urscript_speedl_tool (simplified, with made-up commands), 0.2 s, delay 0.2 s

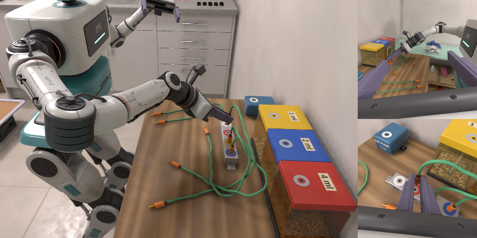R 161 507 723, 73 61 30, 37 1 -93, 12. L -67 296 1147, 10 7 -99, -96 -24 -12, 128. Base. Camera 603, 1 58 82, 100 -1 0

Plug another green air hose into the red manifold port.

right: speedl(in_tool([-0.008, 0.000, 0.002, 0.00, 0.00, 0.00]), a=5)
right: rq_move(254)
left: speedl(in_tool([0.000, 0.000, 0.000, 0.00, 0.00, 0.00]), a=5)
left: rq_move(0)
set_base([0.000, 0.000, 0.00])
